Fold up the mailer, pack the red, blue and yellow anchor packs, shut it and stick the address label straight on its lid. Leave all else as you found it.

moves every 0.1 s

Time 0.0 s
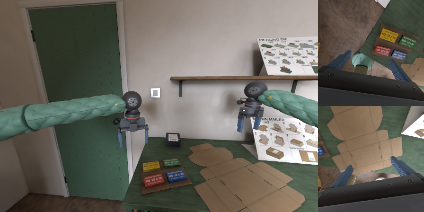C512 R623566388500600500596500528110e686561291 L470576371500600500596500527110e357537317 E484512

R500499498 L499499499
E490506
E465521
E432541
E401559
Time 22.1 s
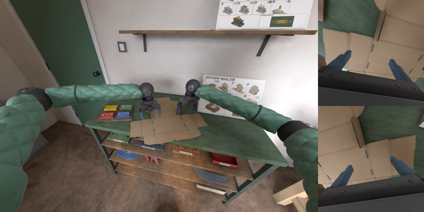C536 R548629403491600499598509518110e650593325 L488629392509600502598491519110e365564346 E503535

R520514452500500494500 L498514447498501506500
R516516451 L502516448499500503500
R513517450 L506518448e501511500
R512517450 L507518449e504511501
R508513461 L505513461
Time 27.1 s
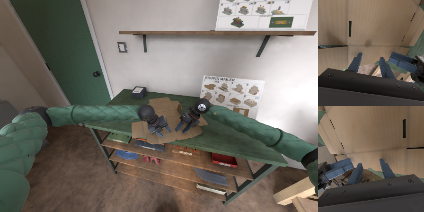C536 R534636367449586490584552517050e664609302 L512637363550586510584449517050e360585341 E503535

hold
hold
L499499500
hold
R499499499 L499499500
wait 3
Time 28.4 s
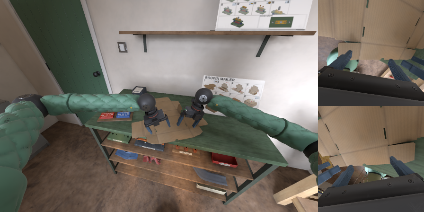C536 R544625371471596495594529519110e664598307 L502625362529596506594471519110e361571344 E503535

R520499535502500489500 L467499524498500511500
R517504543502500492500 L464504532498500509500
R519504543502500492500 L463505531498500508500
R525507538502500492500 L460506525498500508500e487494491
R531509532502500492500 L457508518499500508500
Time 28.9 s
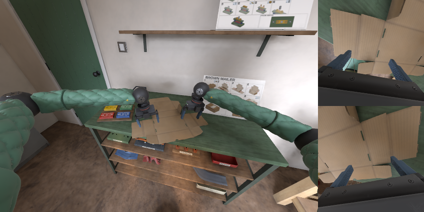C536 R556628391486599497597514519110e660594314 L483628377514599502597486520110e356566339 E503535

R536511527502500492500 L456511511499500508500
R538513523502500493500 L456514507499500507500
R534521518502500494500 L461521504499500505500
R530526514501500496500 L466526502499500504500
R517518507 L481518500
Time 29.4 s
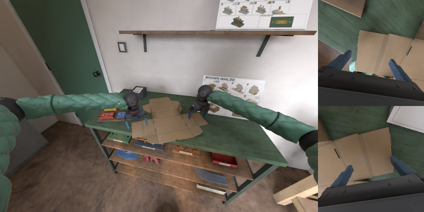C536 R573639402496600499598504519110e663594312 L463639380504600500598496520110e346567331 E503535

R507506502 L493506499
R500499499501500499500
hold
hold
hold
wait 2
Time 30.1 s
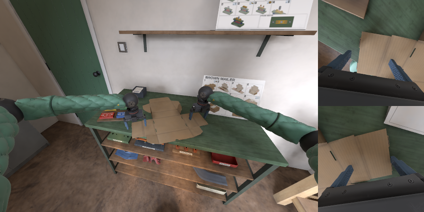C536 R573639402497600499598503519110e663594311 L463639380504600500598496519110e345568330 E503535

L501499499
hold
hold
hold
R498484491500498500500 L512485490500498500500e511495510
R494473481500497500500 L525474481500497500500e517491516
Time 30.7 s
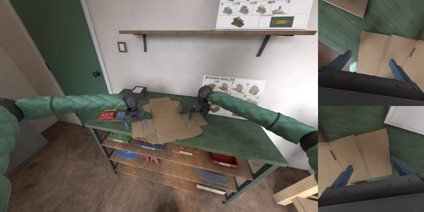C536 R573639402497600499598503520110e663593311 L463639380504600500598496520110e346567331 E503535

R488475469 L536476473e522491521
R483490462500499500500 L538489470501499501500e526501523
R480496458 L541495469e529505525
R479499459 L539498471e530506524
R479508461499500501500 L536507472499500499500e531508522
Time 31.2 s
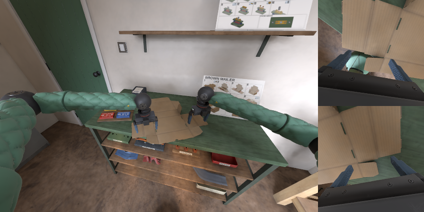C536 R566632385497600500597503522110e666592307 L482632366503600502597497523110e359566342 E503535

R483514469 L529515476
R489512481 L518512485500500499500
L506504494
L499499499500500499500
R499498499
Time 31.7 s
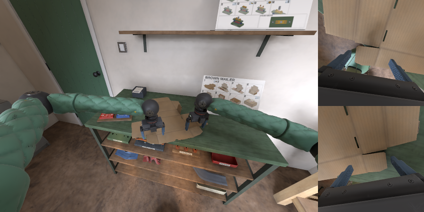C536 R560637374496600499597504522110e667595305 L492636358504600501597496523110e365569347 E503535

R499500499 L499501499
R499509499 L501509499
R498517499 L502516500
R496513498 L503512501
R494504498 L505503501
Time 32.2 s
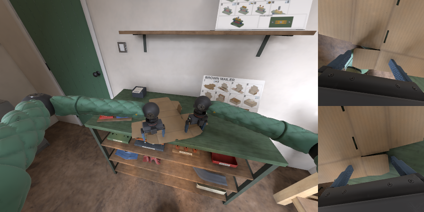C536 R559642374496600499597504522110e666597305 L493641359504600501597496523110e366572347 E503535

R493497498 L506496500
R494494498 L505494499
R495491498 L503492500
R495489498 L503491500
R493487498 L504490501
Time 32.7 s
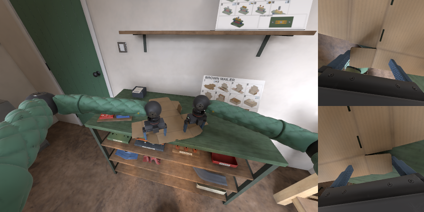C536 R557639374496600499597504522110e665597307 L496639359504600501597496523110e369571349 E503535

R492486497 L506488501
R491486497 L507488501
R490486497e495496509 L509488501
R489487497 L509489501
R488488496 L510490502
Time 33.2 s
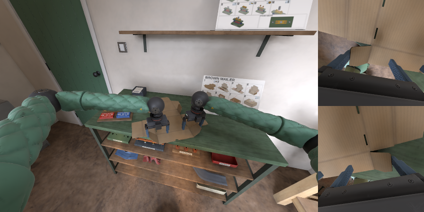C536 R553633373496600499597504522110e663594310 L499633360504600501597496523110e372568351 E503535

R487489496 L510490502
R486489496500500502480 L510490501501500498480
R487489497499500507500 L509489501502500493500
R488490497497500512461 L509488501503500488460
R487493496496500516500 L511490502504500484500
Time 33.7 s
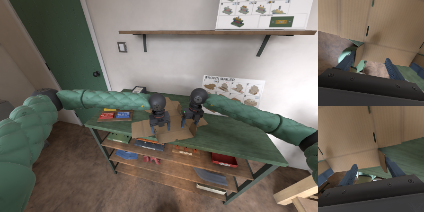C536 R547628371488599497597513522070e662595311 L505628361512599503597487523075e372568351 E503535

R485496495496500519484 L514495502504500481480e481517487
R484502495496500520500 L514502503504500480500
R484506496496500519496 L514506503505500481496
R485511496496500517500 L513511503504500483500
R486514496497500514500 L513514502503500486500
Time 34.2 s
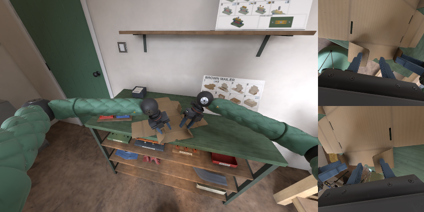C536 R540630370456589490587545520050e665603303 L512630363543590510587456520051e364579344 E503535

R489516497498500508500 L510516502502500491500
R492516498 L507516501
R496510498 L503510500
R498503498500500500500
hold
